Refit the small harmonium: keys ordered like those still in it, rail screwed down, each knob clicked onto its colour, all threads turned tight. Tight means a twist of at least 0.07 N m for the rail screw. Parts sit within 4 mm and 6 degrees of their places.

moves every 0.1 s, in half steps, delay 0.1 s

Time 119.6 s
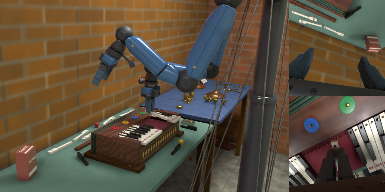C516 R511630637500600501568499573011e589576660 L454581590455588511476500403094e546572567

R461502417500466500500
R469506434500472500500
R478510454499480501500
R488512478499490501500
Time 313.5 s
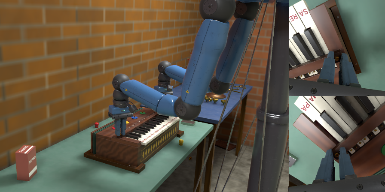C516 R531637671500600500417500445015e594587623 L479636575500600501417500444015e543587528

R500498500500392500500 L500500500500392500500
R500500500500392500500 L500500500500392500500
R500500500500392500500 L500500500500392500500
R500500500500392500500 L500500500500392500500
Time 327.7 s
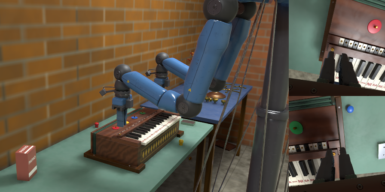C516 R526626678500600500541500591015e591586636 L481627579500600501539499592015e546587537

B516442540
B516445539
B515450536
B512458531
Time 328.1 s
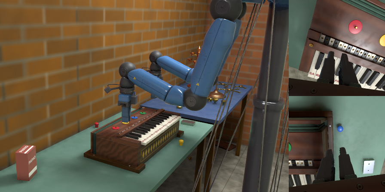C516 R518627696500600500530500596015e587586660 L484626592500600500528500596015e554587557

B508468524
B505480515
B502492506
hold
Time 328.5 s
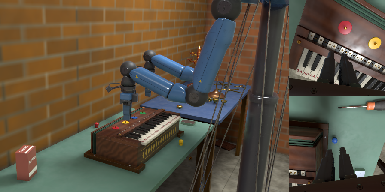C516 R510627705500600499522501598015e582586674 L485627598500600500521500598015e558587569

hold
hold
hold
hold
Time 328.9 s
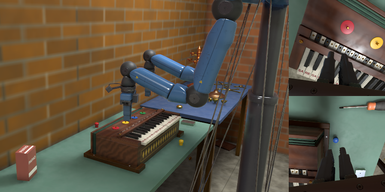C516 R510626702500600500522500598015e582586674 L485627596500600500520500598015e558587568

R501502504500458500536 L489488495501494504500 B500500500
R500500500500414500500 L476476482504486510500
R499498496500400500500 L464464468506480514500
R500496494500400500500 L453456460507476518500
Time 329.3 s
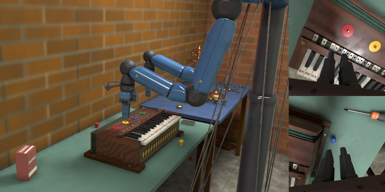C516 R510627704500600500490500599024e582586674 L483624595496600501515499599015e557587568

R501498499500402500500 L447450460509474520500
R500500503500402500500 L449448461507472518500
R500502503500400500500 L449448461506472520500
R501500501500400500500 L447450460507472521500
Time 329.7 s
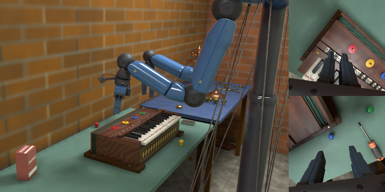C516 R510626703500600500424500565051e582586674 L472613586482598506496493600015e554586566

R501498499500400500500 L447448457507472521500
R501498499500400500500 L448448455507472521500
R500500500500400500500 L450450457507472518500
R500500500500400500500 L451452461507474518500
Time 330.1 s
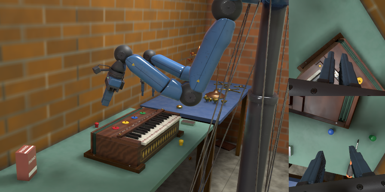C516 R510627703500600500400500503051e582586674 L461603578467594506478487597015e550585564

R499500501500400500500 L460460469504480515500
R500500500500400500500 L471470478503484511500
R500500500500402500500 L486484489
R501498499500400500500 L496496496500498503500
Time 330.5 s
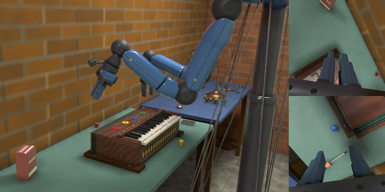C516 R510627703500600500433500426051e582586674 L451593570454589503463478590015e545583563

R500498500500400500500
R500500500500400500500
R501500501501402501500
R501500501501400501500
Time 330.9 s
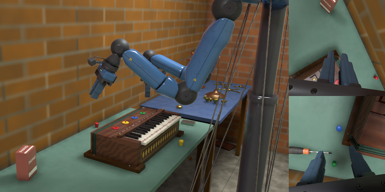C516 R510627703500600499504499400051e582586674 L450593569453588503462477590015e545583563

R500500500500400500500
R500498503500408500500
R497494520496440504500
R493490538490474507500
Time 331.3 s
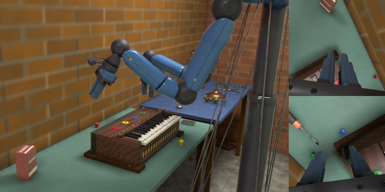C516 R510627703500600500571500429051e582586674 L450593569453588503462477590015e545583563

R490486560483486509500
R486482578479484510500
R486478586478484514500
R486476589478484514500 L500498500
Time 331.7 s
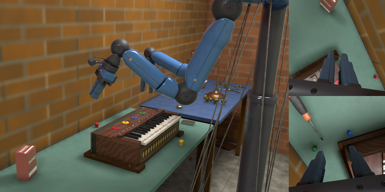C516 R508624716494599487582498443051e577584682 L450593569453588503462477590015e545583563

R486476589476482513500
R487476588476484513500
R487476585478484514500
R488478581479484513500
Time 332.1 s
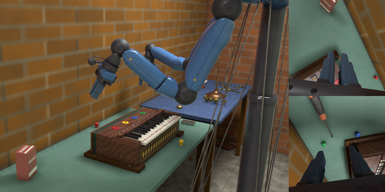C516 R505619734487594470588497453051e569576699 L450593569453588503462477590015e545583563

R491482567483488512500
R492486548487492507500
R496492524494496503500
L501500499
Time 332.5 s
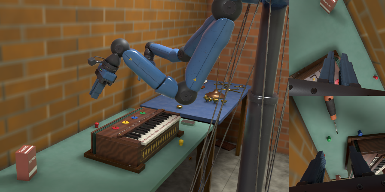C516 R503615751482586453593499464051e563562716 L450592569453588503462477590015e545583563

hold
hold
hold
hold
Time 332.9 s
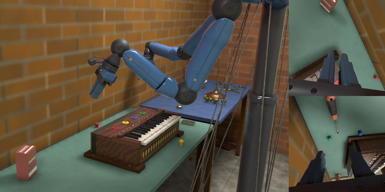C516 R503614752482586453593500464051e563561717 L450593569453588503462477590015e545583563

R500504500 L500502500
R500512500e500512500 L500512500e500512500
R501522499e500526500 L500524500e500526500
R501534499e500536500 L500534500e500536500
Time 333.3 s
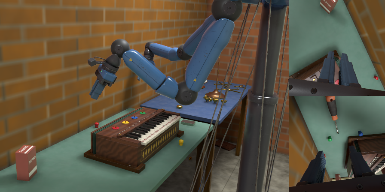C516 R503615752482586453593500464051e563562717 L450594569453588503462477590015e545584563

R500544500e500538500 L500544500e503540500
R500552500e499538501 L500550500e506542500
R500544500e499538501 L500544500e503540500
R500534500e500538500 L501536499e500540500
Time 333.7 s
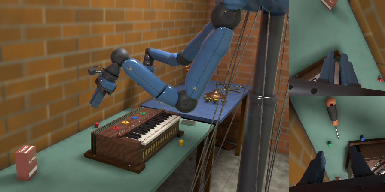C516 R503625752482586453593500464051e563571717 L450604569453588503462477590015e546593563

R500534500e500538500 L501536499e499538499
R500538500e500538500 L501538499e500540500
R500540500e500540500 L500540500e500540500
R500540500e500540500 L500540500e500540500
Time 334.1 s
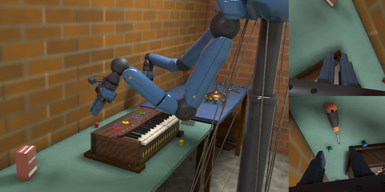C516 R503634752482586453593500464051e563579717 L450612569453588503462477590015e546602563

R500540500e500540500 L500538500e500540500
R500538500e500540500 L501538501e500540500
R500536500e500540500 L500538500e500540500
R500536500e500540500 L500538500e499540499
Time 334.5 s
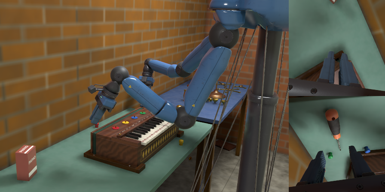C516 R503643752482586453593500464051e563588717 L450621569453588503462477590015e546611563

R500538500e500540500 L500538500e499540499
R501538501e500540500 L500536500e499540499
R501530501e500540500 L501530499e496538499
R500518500e500532500 L501518499e494530500
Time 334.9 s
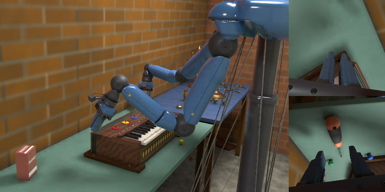C516 R503651752482586453593500464051e563597717 L450629569453588503462477590015e546620563

L500506500
R501500499 L500500500
hold
hold
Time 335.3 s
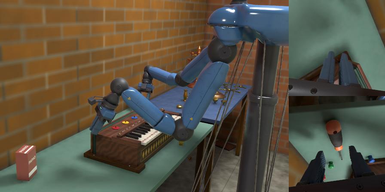C516 R503654752482586453593500464051e563602717 L450632569453588503462477590015e545623563

hold
R500516497
R500532497
R500542497
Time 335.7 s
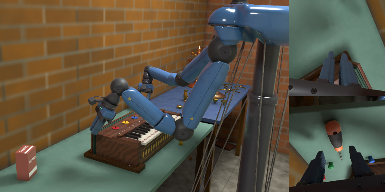C516 R503655752482586453593500464051e563602717 L450632569453588503462477590015e545623563

R500544497
R500540497
R500532500
R500522500
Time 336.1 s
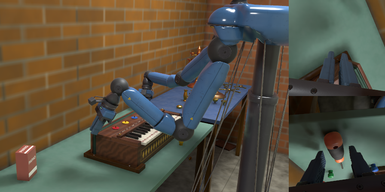C516 R503665751482586453593500464051e562601717 L450632569453588503462477590015e545623563

R500514500
hold
hold
hold
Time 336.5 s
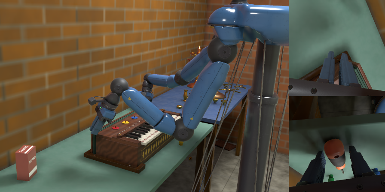C516 R502668751482586453593500464051e562600718 L450633569453588503462477590015e545623563

R501500499500500500460
R501500499500500500460
R500500500500500500460
hold
R501500501500500500463
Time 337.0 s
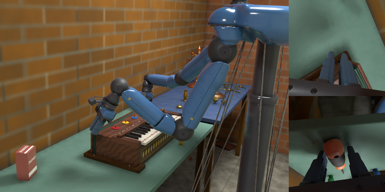C516 R503668751482586453593500464044e562600717 L450633569453588503462477590015e545623563

hold
hold
R500500500
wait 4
R500496500 L500496500
R500488500e501490499 L500488500e500488500
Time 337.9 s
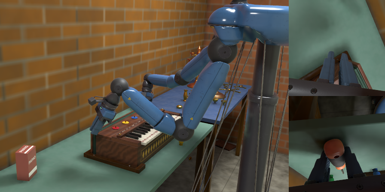C516 R503668751482586453593500464032e562600718 L450633569453588503462477590015e545623563

R500476500e500474500 L500476500e501474499
R501462499e500464500 L501464499e500464500
R501452499e501464499 L501454499e497460500
R501450499e503464497 L500450500e494458500
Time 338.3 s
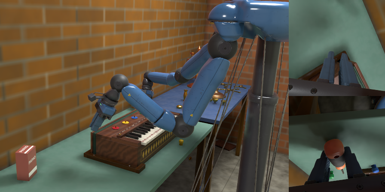C516 R503663751482586453593500464032e562596717 L450627569453588503462477590015e545619563

R500454500e501462499 L500454500e497460500
R500462500e500460500 L500462500e500462500
R500462500e500460500 L500464500e503462500
R500460500e500460500 L503462500e501460499
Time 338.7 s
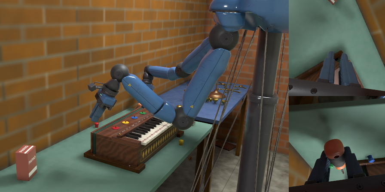C516 R503654751482586453593500464032e562587717 L450618569453588503462477590015e544609563

R500458500e500460500 L503460500e500460500
R500458500e500462500 L500460500e500460500
R500462500e500460500 L500462500e500462500
R500464500e500460500 L500464500e501462499
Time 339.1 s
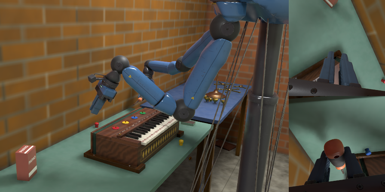C516 R503645751482586453593500464032e562578717 L450609569453588503462477590015e544601563

R500460500e500462500 L500462500e500462500
R501460499e501462499 L500460500e500462500
R501462499e500462500 L501460499e500460500
R500460500e500460500 L501462499e501462499
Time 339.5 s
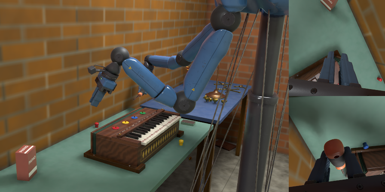C516 R503635751482586453593500464032e562570717 L450600569453588503462477590015e544592563

R501464501e499460501 L500468500e503462500
R501476501e497460503 L500478500e507466498
Re499478501
hold
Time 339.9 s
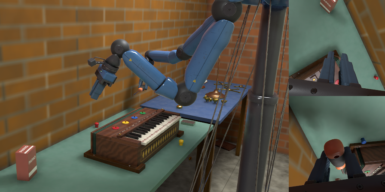C516 R503628751482586453593500464032e562561717 L450593569453588503462477590015e545584563

L500498500
hold
hold
R515498490507500498500
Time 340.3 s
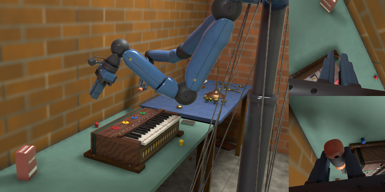C516 R503628751482586453593500464032e562560718 L450593569453588503462477590015e545584563

R532498481515500496500
R546498472521500493500
R556496468527500490500
R562496462530500487500
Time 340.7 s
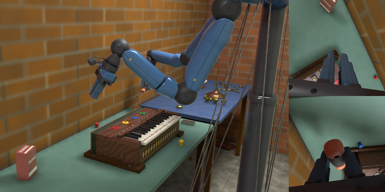C516 R509628748485592463593500464032e568571708 L450593569453588503462477590015e545584563

R565496462531500488500
R565496465531500488500
R562496465528502488500
R552494472524502490500
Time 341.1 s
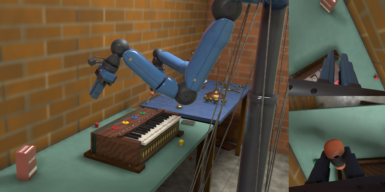C516 R523628739494599486593501464032e580583690 L450593569453588503462477590015e545584563

R538496481518500493500
R520498488510500496500
hold
hold
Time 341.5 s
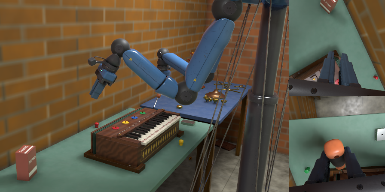C516 R532627735500600500593500463032e588587680 L450593569453588503462477590015e545584563

hold
hold
B494497500
B484491501
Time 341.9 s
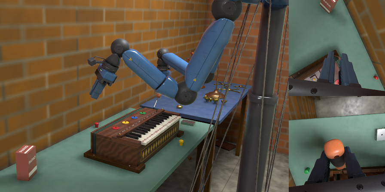C516 R531627735500600500593500463032e588587680 L450593569453588503462477590015e545584563

B473484503
B465479503
B462477503
B463477503
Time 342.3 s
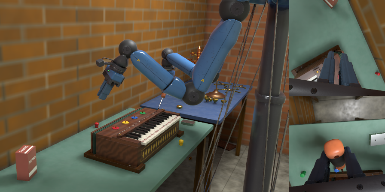C516 R541627737500600500593500463032e599587684 L461593571454589503461477589015e557584566

B469481503
B479488502
L489508495501500499500 B492495501
R490500496
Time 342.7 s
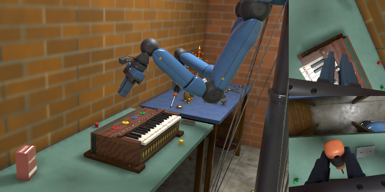C516 R559627743499600500593501464032e614587689 L480591576452588502461477589015e573584570

hold
hold
hold
hold
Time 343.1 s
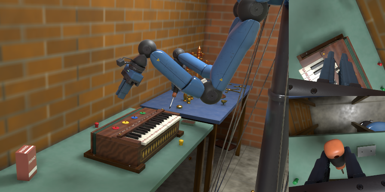C516 R556627742500600500593500464032e614587689 L477593575453588502461477589015e573584570

hold
hold
hold
hold
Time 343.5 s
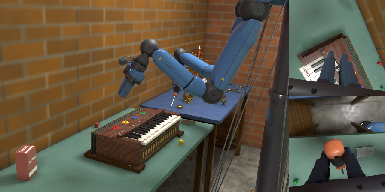C516 R558627742499600500593500464032e614587689 L479592576453588502461477589015e573584570

R496494490504494501500
R493486479509486506500
R490478468514478508500
R487474459517474508500
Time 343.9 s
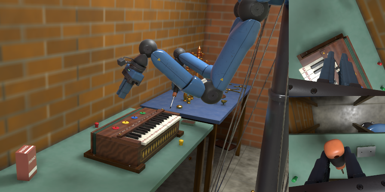C516 R556626740498600503595503469032e615587687 L478593575453588502461477589015e573584570

R481474454519472510500
R480474452519470510500
R480474455519470510500
R481472456519470510500
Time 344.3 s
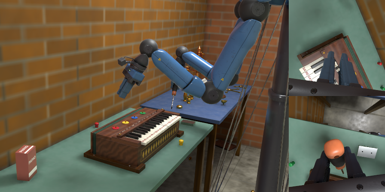C516 R552620730489598516599513491032e622589679 L478593575453588502461477589015e573584570

R481472454519470510500
R481472454519470510500
R481472454519470510500
R480472452519470510500
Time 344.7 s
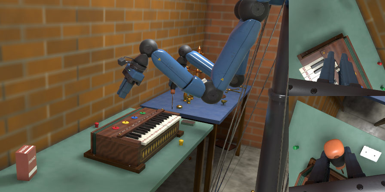C516 R547614720477593527597519517032e629590674 L478593575453588502461477589015e573584570

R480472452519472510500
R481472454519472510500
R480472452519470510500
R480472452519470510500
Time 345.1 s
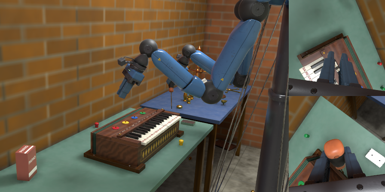C516 R543608709464587534589521541032e635589672 L478593575453588502461477589015e573584570

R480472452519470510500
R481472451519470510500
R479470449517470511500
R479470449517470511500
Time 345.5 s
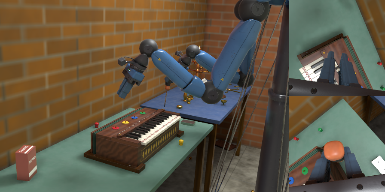C516 R538602699450578537575519563031e640589673 L478593575453588502461477589015e573584570

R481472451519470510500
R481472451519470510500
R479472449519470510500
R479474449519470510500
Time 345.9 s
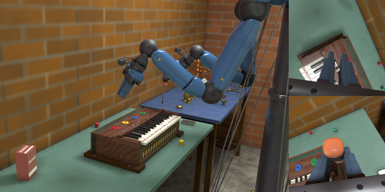C516 R534595687436569534557513581031e643589675 L478593575453588502461477589015e573584570

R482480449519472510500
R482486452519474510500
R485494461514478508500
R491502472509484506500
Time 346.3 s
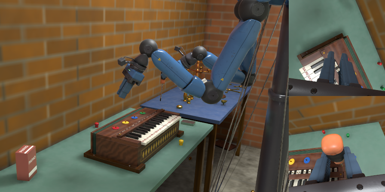C516 R529591676425559528537504593031e644588677 L478593575453588502461477589015e573584570

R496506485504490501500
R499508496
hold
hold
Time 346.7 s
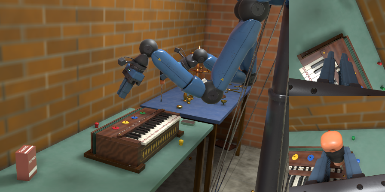C516 R528592672421557524529500596031e645588678 L478593575453588502461477589015e573584570

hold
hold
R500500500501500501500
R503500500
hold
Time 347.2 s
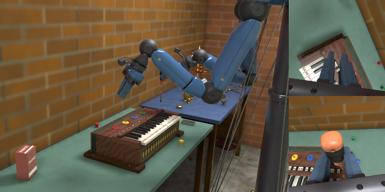C516 R528592672421556525529500596031e646588678 L478593575453588502461477589015e573584570

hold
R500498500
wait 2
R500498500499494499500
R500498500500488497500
